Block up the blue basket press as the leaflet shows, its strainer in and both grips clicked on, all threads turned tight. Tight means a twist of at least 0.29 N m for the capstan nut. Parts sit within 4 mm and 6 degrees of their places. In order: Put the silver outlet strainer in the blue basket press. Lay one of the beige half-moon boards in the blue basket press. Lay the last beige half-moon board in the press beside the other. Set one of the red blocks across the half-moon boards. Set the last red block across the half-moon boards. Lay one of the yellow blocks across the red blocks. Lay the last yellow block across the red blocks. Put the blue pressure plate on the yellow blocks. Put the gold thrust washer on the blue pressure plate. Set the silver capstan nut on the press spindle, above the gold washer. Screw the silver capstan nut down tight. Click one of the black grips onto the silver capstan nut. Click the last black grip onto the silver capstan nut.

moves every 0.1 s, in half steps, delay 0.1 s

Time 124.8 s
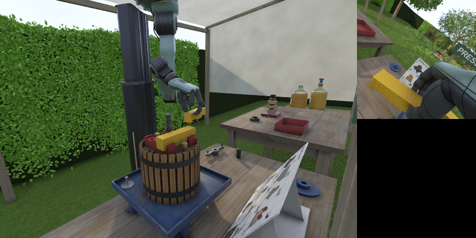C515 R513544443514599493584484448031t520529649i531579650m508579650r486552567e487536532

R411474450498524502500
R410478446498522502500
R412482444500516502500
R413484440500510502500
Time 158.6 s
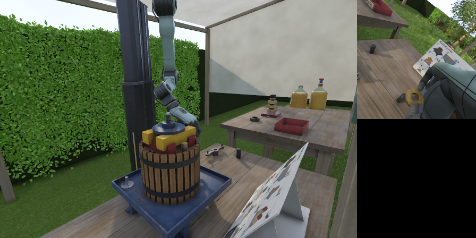C515 R509578453500600500588500452022t523528629i523585630m508554576r487552567e488508548

R482408450500518500500
R480410451500524500500
R479412447500528500500
R478416443500530500500
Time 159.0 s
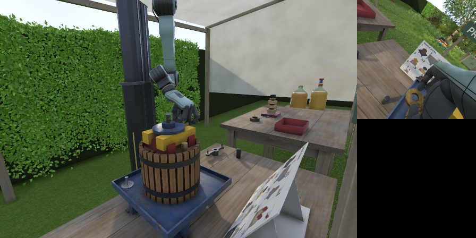C515 R505557442500600500581500441022t523528629i523585630m508554576r487552567e488510540

R476418439500532502500
R473422434500532502500
R472428430500530500500
R469438424500528500500
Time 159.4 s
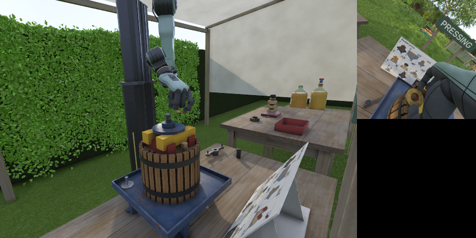C515 R500539429500600500565500424022t523528629i523585630m508554576r487552567e487512528

R466448418500524500500
R465468415498516500500
R468488416498508500500
R475510437
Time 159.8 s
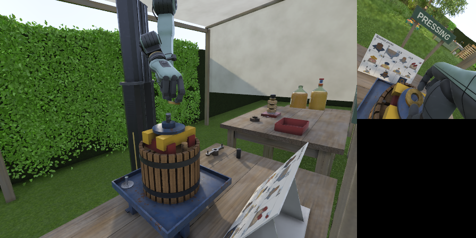C515 R493528411500600500550500414022t523528629i523585630m508554576r487552567e484511509

R484524464498502502500
R494520487
R500506498498500500500
hold
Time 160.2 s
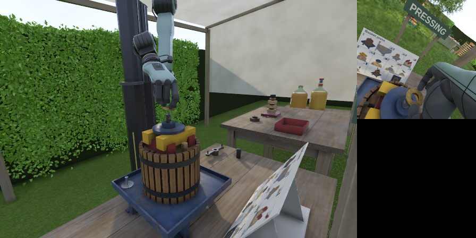C515 R489531401499600500548500412022t523528629i523585630m508554576r487552567e483510502

hold
R500502500503500493500
R498504498506500485500
R495506497507500481500
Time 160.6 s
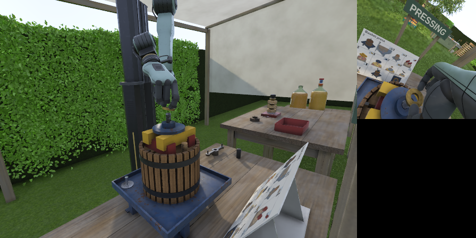C515 R489532401502600501548500413022t523528629i523585630m508554576r487552567e482510502

R496508499507500481500
R498506498505500483500
R500502498502500488500
R500500500501500494500t500514495i502486495
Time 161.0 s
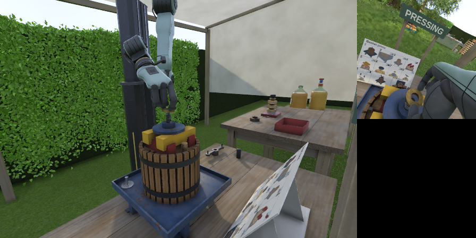C515 R489533401516599505548497413022t523528629i523585630m508554576r487552567e480510499

hold
R500500500
hold
R500502500
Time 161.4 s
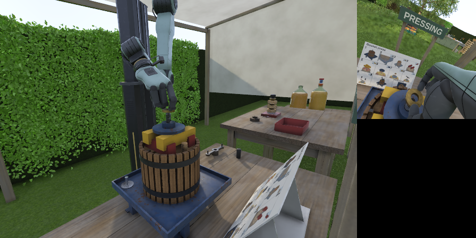C515 R489533401518598506548496413022t522528629i522585630m508554576r487552567e480510499

R500510500502500500500
R498518502504500497500
R498520500
R500524500
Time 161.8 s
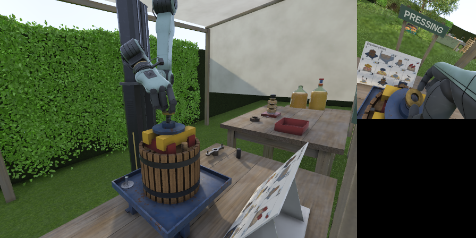C515 R489536401519598508548497412022t521528629i522584630m508554576r487552567e480510499

R502530498
R502532498
R502528500
R502520500
